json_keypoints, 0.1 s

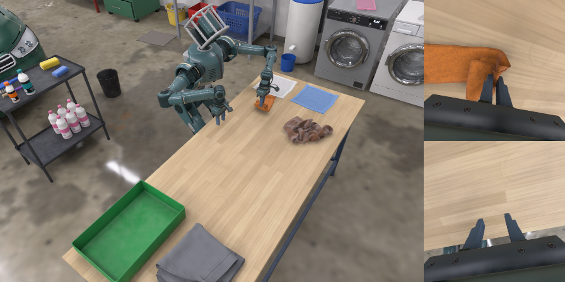R 387 -343 144, 1 0 -100, 0 -100 0, 42. L 459 33 53, 1 -18 -98, 5 -98 18, 8. Base. Camera 1217 -1493 1350, -45 57 -69, 81 58 -4
{"right": {"points": [386.5, -343.0, 263.9, 387.4, -311.6, 144.0, 387.1, -373.7, 143.8]}, "left": {"points": [457.6, 54.9, 170.8, 459.4, 19.5, 55.3, 458.1, 47.0, 50.2]}, "base": [0.0, 0.0, 0.000]}

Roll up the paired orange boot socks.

{"right": {"points": [386.7, -343.0, 264.1, 387.5, -311.7, 144.1, 387.2, -373.8, 144.0]}, "left": {"points": [456.4, 79.6, 171.6, 458.5, 29.7, 61.6, 457.0, 55.8, 53.2]}, "base": [0.0, -0.1, 0.000]}
